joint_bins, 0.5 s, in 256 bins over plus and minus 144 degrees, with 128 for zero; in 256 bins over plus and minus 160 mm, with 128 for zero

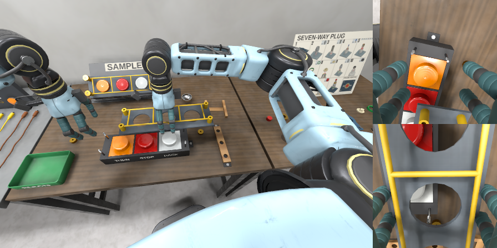R joints 91 36 -85 106 92 -94 87, 444 -97 137, 0 1 -100, 95 -30 0, 97, tips 18 -56 132, 19 57 132, -19 57 132, -19 -56 132. L joints 102 40 -91 98 -80 95 53, 481 146 181, 0 0 -100, 100 -10 0, 61, tips 18 39 131, 19 -38 131, -19 -38 131, -19 38 131. Torso joints 688. Base. Camera 122 -30 529, 54 -24 -80, -41 -91 0

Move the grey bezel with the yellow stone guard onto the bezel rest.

128 144 128 127 128 128 111 187 128 128 128 128 128 128 128 128 128 128 128 128 125 114 127 127 126 124 134 141 128 128 128 128 128 128 128 128 128 128 128 128 128 128 128 128
